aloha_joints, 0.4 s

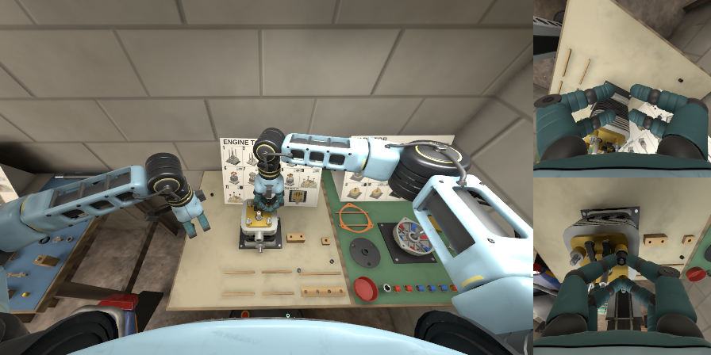R joints 81 17 -93 90 -90 86 -16, 416 -6 1022, -17 0 -99, -3 -100 0, 7, tips 19 -12 130, 19 11 130, -19 6 128, -19 -5 128. L joints 59 63 -72 130 -107 91 95, 358 207 1026, 0 0 -100, 86 51 0, 16, tips 19 16 109, 19 -16 109, -19 -16 109, -19 16 109. Torso joints 833. Base. Head 0 52. Camera 129 2 1526, 62 0 -79, 0 -100 0
[1.027, 1.106, -1.264, 2.274, -1.870, 1.581, 1.660, 0.14, 0.019, 0.016, 0.109, 0.019, -0.016, 0.109, -0.019, -0.016, 0.109, -0.019, 0.016, 0.109, 1.414, 0.299, -1.631, 1.569, -1.562, 1.508, -0.274, 0.07, 0.019, -0.012, 0.130, 0.019, 0.011, 0.130, -0.019, 0.006, 0.128, -0.019, -0.005, 0.128, 0.833, 0.000, 0.000, 0.000, -0.001, 0.901]

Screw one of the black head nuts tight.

[1.026, 1.105, -1.265, 2.273, -1.872, 1.580, 1.659, 0.14, 0.019, 0.016, 0.109, 0.019, -0.015, 0.109, -0.019, -0.016, 0.109, -0.019, 0.016, 0.109, 1.390, 0.372, -1.611, 1.659, -1.632, 1.357, 0.783, 0.00, 0.019, -0.001, 0.125, 0.019, -0.006, 0.122, -0.019, -0.006, 0.122, -0.019, 0.006, 0.122, 0.834, 0.000, 0.000, 0.000, -0.001, 0.901]
